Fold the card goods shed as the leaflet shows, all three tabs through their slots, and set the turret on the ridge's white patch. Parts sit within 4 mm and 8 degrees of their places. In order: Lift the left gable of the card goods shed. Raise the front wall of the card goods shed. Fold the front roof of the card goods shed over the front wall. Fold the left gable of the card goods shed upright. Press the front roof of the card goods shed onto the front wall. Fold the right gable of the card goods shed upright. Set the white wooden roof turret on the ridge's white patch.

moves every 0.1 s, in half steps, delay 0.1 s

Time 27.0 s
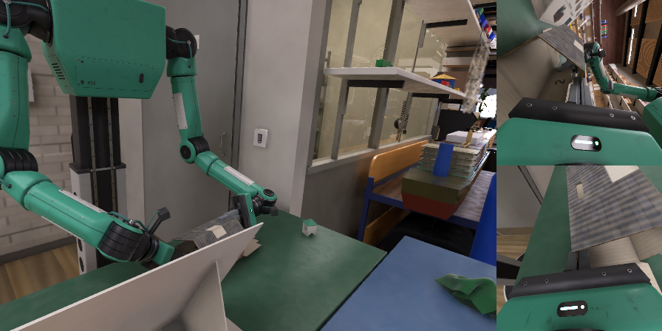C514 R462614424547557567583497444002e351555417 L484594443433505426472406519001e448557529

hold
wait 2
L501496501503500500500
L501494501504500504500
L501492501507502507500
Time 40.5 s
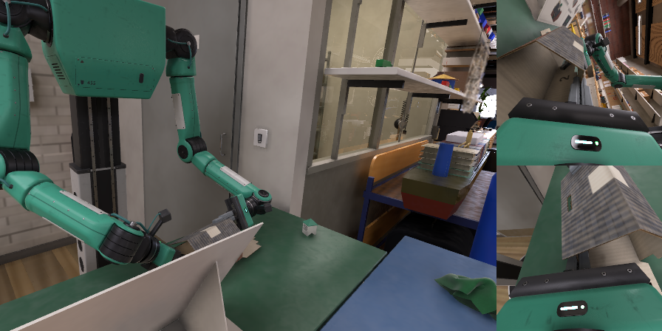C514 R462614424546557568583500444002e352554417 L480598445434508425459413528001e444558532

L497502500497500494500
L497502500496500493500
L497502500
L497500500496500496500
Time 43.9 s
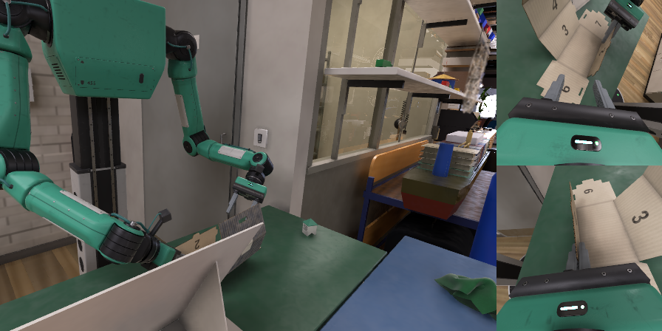C514 R462614424546557568583500444002e352555417 L497599461465569437407478528058e445555555

L522528521518520475500e530492502
L522532521519522477503
L523532519519522477500
L523532522521522478500
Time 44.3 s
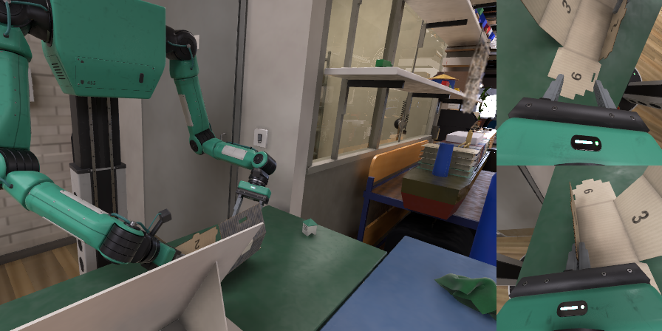C514 R462614424546557568583500444002e352554417 L503605466472584453409492542061e452553557

L522530521521522478500
L519526518516518479500
L514518515512512486500
L508508509509508492500
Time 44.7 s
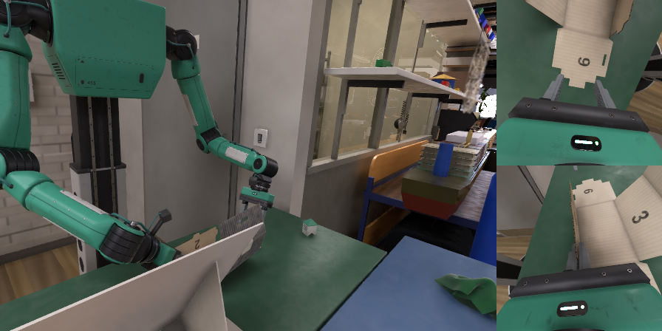C514 R462614424546557568583501444002e352554417 L507612470479593469416499554061e459551557

hold
hold
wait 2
L497500500
hold
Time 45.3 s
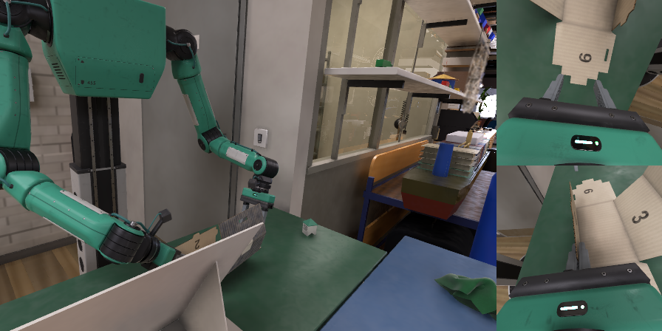C514 R462614424546557568583500444002e352554417 L508613471481594472417500556061e461550557

hold
hold
L499504501
L499512501
L497522500
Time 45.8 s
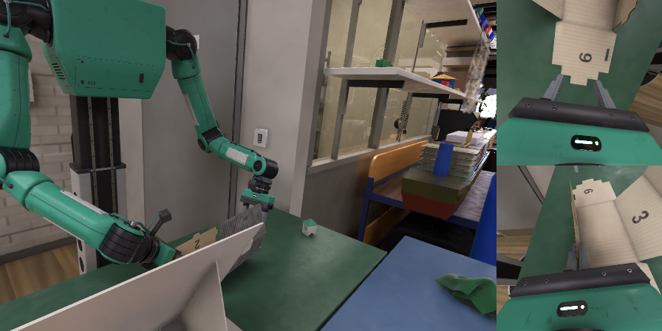C514 R462614424546557568583500444002e352554417 L508614471481594472417500556061e460550557

L497526500
L496524501
L496518501
L499514501
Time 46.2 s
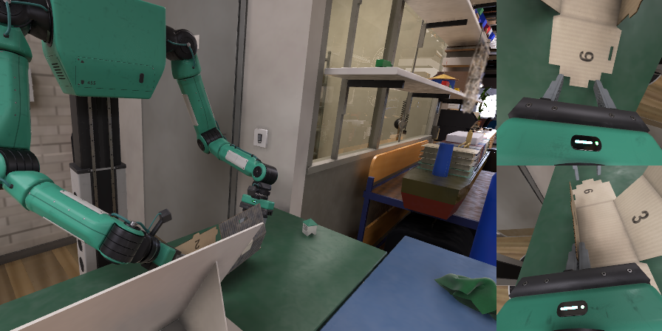C514 R462614424546557568583500444002e352554417 L508619471480594472417499556061e460551556

L500508500
hold
hold
L497498500499500499473
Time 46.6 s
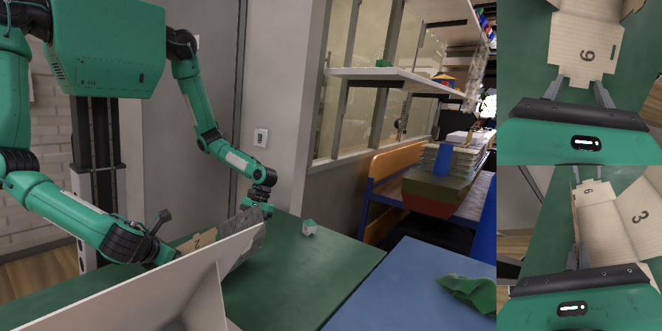C514 R462614424546557568583500444002e352554417 L508621471480594472417500556061e460551555

hold
hold
hold
L499496501
R497498500 L499488501
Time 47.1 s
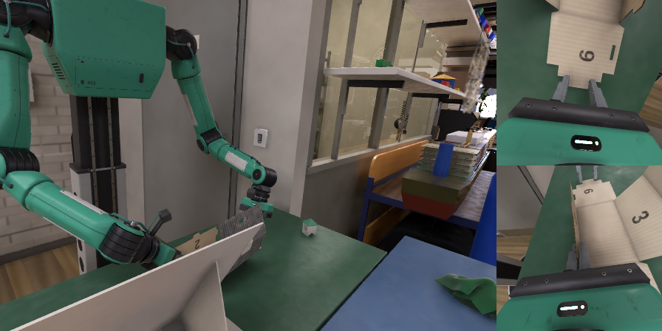C514 R462614424546557568583500444002e352554417 L508621471481594471417500556039e460551555

L497474500e497502500
L494450497
L490430490
L484420480
